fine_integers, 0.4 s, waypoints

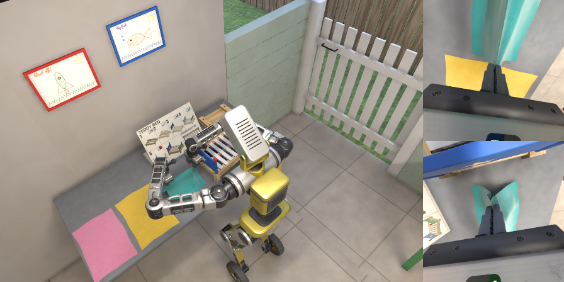R 429 117 145, 5 -1 -100, -99 -11 -5, 2. L 434 317 145, 5 0 -100, -100 3 -5, 2. Base. Camera -561 641 1606, 55 -37 -75, -63 -78 -7
42922,11697,14499,-23113,20784,-689,249,43443,31701,14453,-21602,22307,-607,246,0,0,0

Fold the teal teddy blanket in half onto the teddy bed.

42933,11657,19720,-23178,20158,-1249,318,43373,31733,19725,-21372,22055,-1178,317,5,9,-1
